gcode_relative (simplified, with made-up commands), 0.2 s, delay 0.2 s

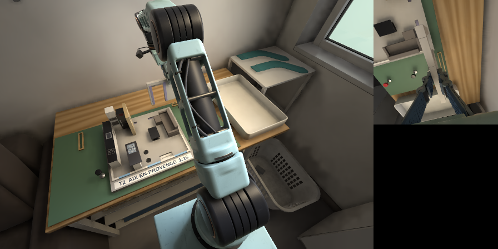R 668 -56 235, 2 -22 -98, 100 5 1, 14. Base. Camera -9 108 730, 58 -22 -78, -36 -93 0

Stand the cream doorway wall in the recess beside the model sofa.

G91 G1 X-11.4 Y40.7 Z-10.6 A0.0 B0.0 C0.0 S0.0
